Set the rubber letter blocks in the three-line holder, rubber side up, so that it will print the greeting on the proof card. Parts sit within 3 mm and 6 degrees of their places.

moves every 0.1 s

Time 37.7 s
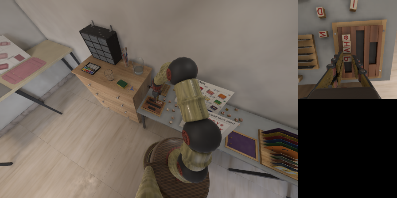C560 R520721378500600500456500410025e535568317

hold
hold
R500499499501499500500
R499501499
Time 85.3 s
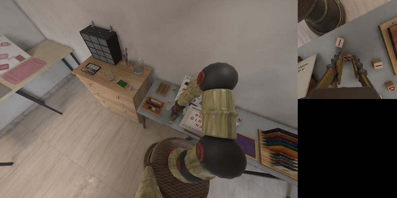C559 R562731335500600500434500575025e559562304

R500485499500501500500
R494481501500504500500
R487480505500508500500
R476482511500515500500
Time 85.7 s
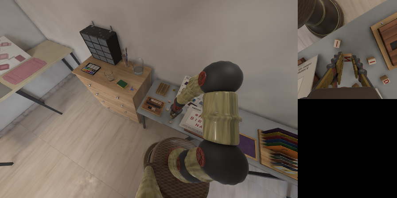C559 R559725336500600500438500579025e557558299

R466484516500521501500
R459487520500525501500
R456489521500528501500
R454491521500529501500
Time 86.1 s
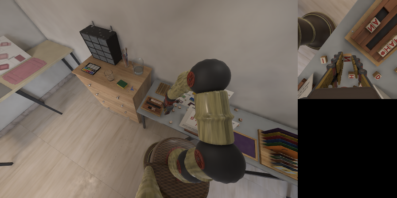C559 R541719345501600500474500597025e547556299

R454491521500529501500
R455492520500529501500
R455492521501529501500
R456495520500528501500
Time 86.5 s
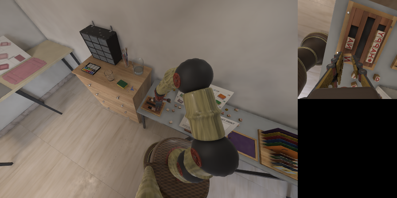C559 R522716353501600500516500599025e537557301

R458499519500526501500
R466505515500521501500
R476509510501516501500
R488511506501509501500
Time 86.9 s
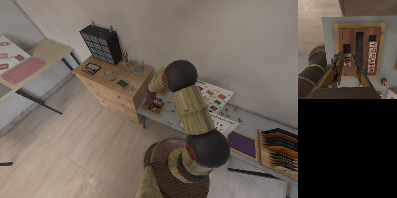C560 R509719359501600499543500590025e530561305

R497511502
R501507499
R501502498
hold
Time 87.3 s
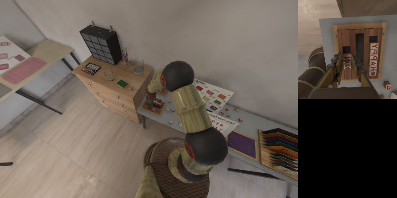C560 R508722359500600500544500590025e528564307

hold
hold
R500499498
R500500497500500501500
R500502497
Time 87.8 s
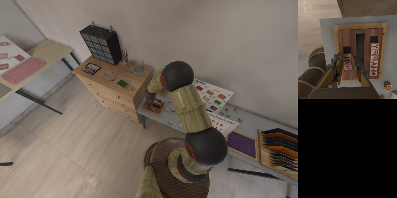C559 R508722359500600500544500590025e528564307

R501504498
R501505499
R501504499
R501504499501500500500
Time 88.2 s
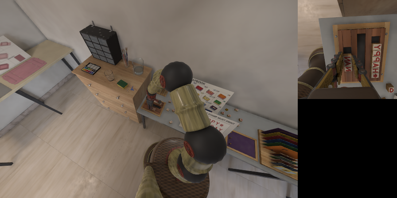C559 R508725359500600499544501590025e528566308

R501504499
R501504499
R501503499
R501504498
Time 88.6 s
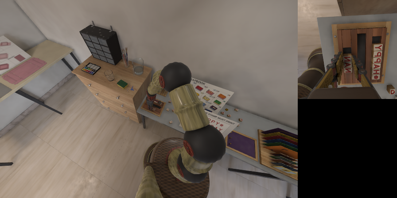C559 R508727359500600500544500590025e527567309

R501504498
R501502498
hold
hold
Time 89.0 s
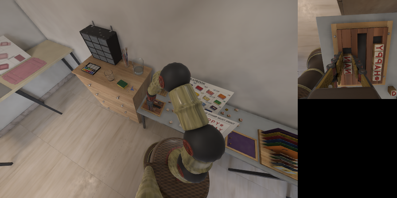C559 R508728359500600500544500590025e527568310

R501498499
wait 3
R500498499500500500510
R500498499500500500506
hold
hold
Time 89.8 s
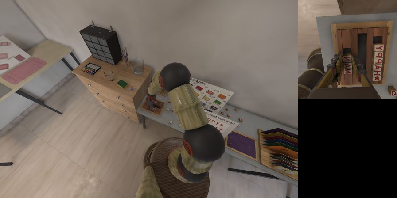C560 R508728359500600500544500590025e527568310

hold
hold
R501498499
R502493499
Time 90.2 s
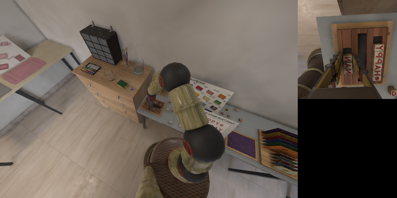C559 R508728359500600500544500590031e527568310

R503486498500500500507
R506481498500495500500
R512480498500489500500
R523483497500480500500
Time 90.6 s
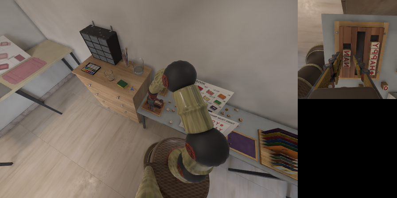C559 R512721358500600500533500594038e530563307

R534486497500471500500
R541491495499465500500
R543495495499462500500
R544497494500461500500
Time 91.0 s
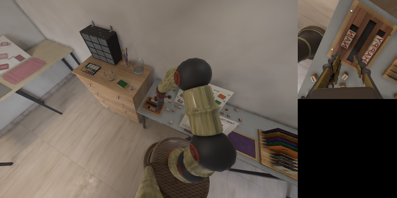C559 R528718357499600499483501598038e539559305

R543497496500460500500
R543498495500461499500
R542501495500462499500
R536506496501468499500
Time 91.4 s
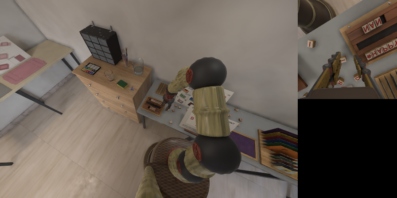C559 R546719355499600499433500574038e548558304

R528511497501475499500
R517514498500485499500
R507514499500494499500
R502509499500498500500
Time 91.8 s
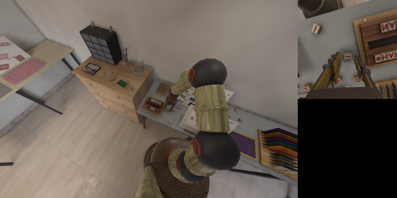C559 R551724355500600499421500561038e552562307

hold
hold
hold
R501501501501500499500
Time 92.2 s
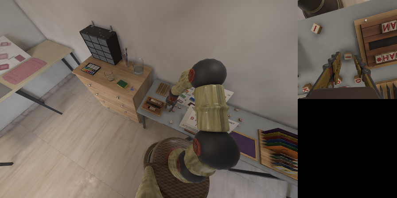C559 R552725355500600499420500560038e553562308

R500504503
R500507502
R501509500
R501509499
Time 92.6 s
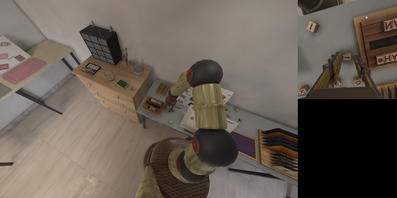C560 R552729356501600500420501560038e552565310

R501507498
R501504498
R501502499501500500482
hold
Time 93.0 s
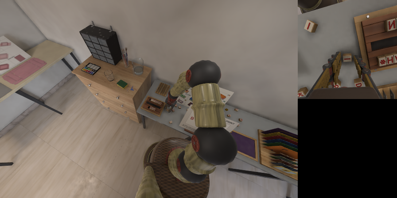C559 R552731356501600500420500560038e552567311

hold
hold
hold
hold
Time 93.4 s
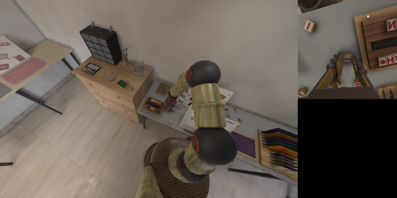C559 R552731356501600501420500560026e552567311

hold
hold
R500498499
R500491499
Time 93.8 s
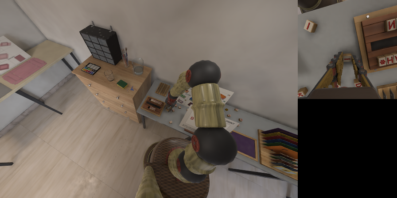C560 R551731356501600500420500560025e552567311

R499483499500502500500
R493479500500507500500
R484479500500513500500
R472481502500523500500
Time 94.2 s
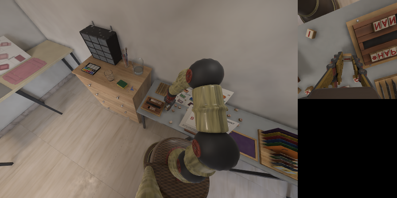C559 R546723356501600501429500571025e550562307

R462483505500531501500
R457487505500536501500
R455490505500538501500
R454491504500539501500
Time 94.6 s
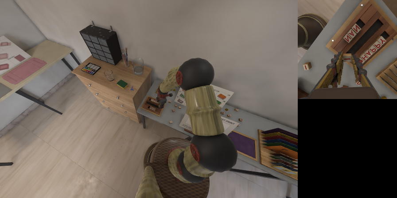C559 R528718358501600501475500597025e541559305

R454491505500539501500
R454492505500538501500
R456496505500536501500
R463502504500531502500
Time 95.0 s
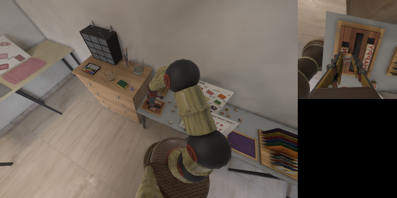C559 R511716361502600500522500597025e531560304

R473508503501524502500
R486513501501514501500
R495513500
R500508498500501501500
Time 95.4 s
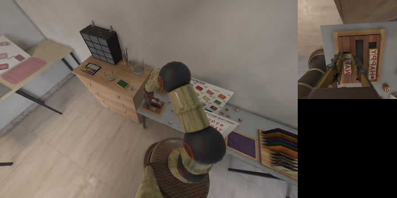C560 R504722361501600500544499590025e526565307

hold
R501498499
hold
hold
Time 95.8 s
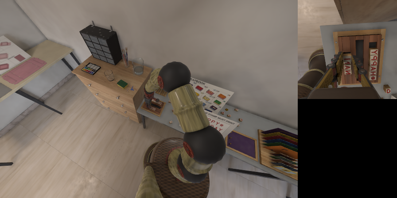C559 R504722361500600500544500590025e526565307

R500499498500499500500
R500500497
R501502497
R501503498
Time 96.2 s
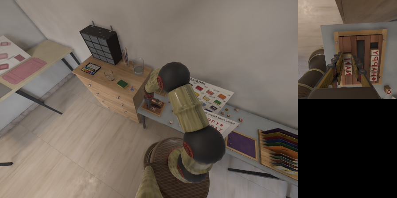C559 R504723361500600500544500590025e526565308

R501504499
R501504499
R501504499
R501504499
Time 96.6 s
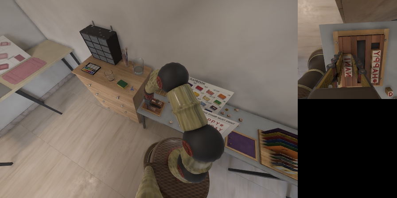C559 R504725361500600500544500590025e525567309

R500505499
R500504499
R501504499
R501506499
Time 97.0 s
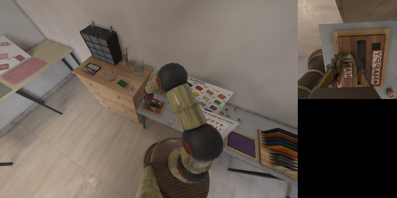C559 R503726362500600500543500590025e525568310

R501507499
R499497500
R500492499
hold
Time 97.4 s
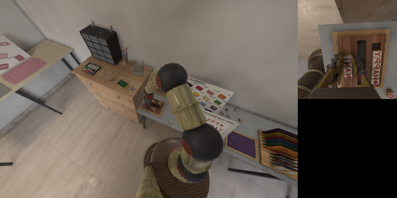C560 R503727361500600500544500590025e525568309

hold
hold
hold
R500498499499500500500
R500497499
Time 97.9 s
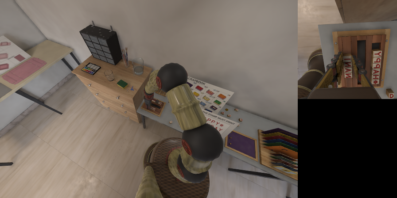C560 R503726361500600500544500590025e525568310

hold
R501497498500499501500
R502499498
R501501499
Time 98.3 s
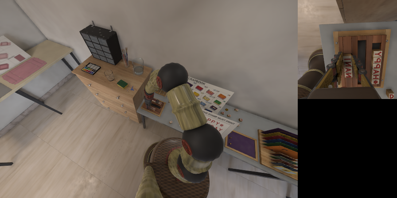C559 R503726361499600499543501590025e525568310

R501503499
R501503499
R501503498
R501502498
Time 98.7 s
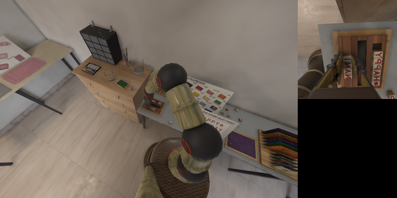C560 R503728361500600499543501590025e525569310

R501501498
hold
hold
R501499498499500500510
R501499498499500500506
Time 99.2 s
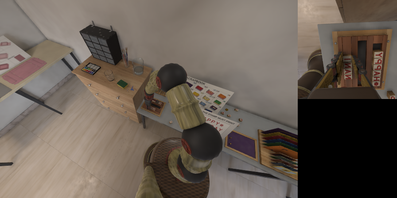C560 R503728361500600499543501590025e525569311

hold
R501499498500500500500
hold
hold
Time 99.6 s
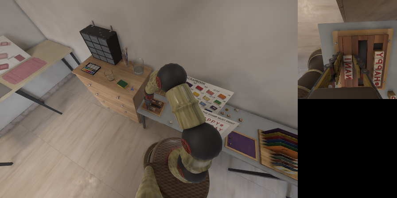C559 R504728361500600499543501590031e525569311

hold
hold
R501494499
R501487499
R505479499
